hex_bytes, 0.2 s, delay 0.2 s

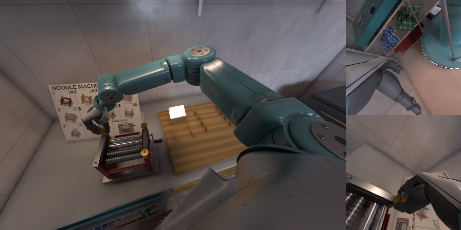R -296 385 299, 0 100 0, -100 0 7, 21, tips 15 27 125, 24 63 126, 6 63 126. L -222 748 -339, 5 89 -46, 42 -43 -80, 96, tips 15 12 123, 21 -106 124, 4 -106 125. Base. Head -41 45. Camera 1357, 0 70 71, 100 0 0

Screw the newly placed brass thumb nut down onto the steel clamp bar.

8037F980B803800AB1F548008008008057E98018007ED7FE800800800800800800000800800800800800800800800800800800800800800
